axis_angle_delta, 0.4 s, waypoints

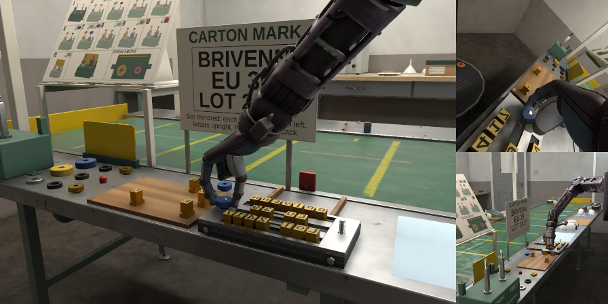R 414 -98 30, -1 1 -100, -3 100 1, 22, tips 13 20 105, 20 54 105, 5 55 106, -9 36 47, -18 35 43. Base. Camera -54 -371 242, 84 48 -24, 49 -87 -1

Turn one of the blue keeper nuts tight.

position: 0.2 -0.1 0.0; rotation: -0.01 -0.07 1.00 9.9; gripper: 2.3; thumb: 0.0 -0.2 0.0; index: 0.0 0.2 0.0; middle: 0.0 0.2 0.0; ring: 0.0 0.0 0.0; little: 0.1 -0.1 0.2
base: 0.0 0.0 0.0
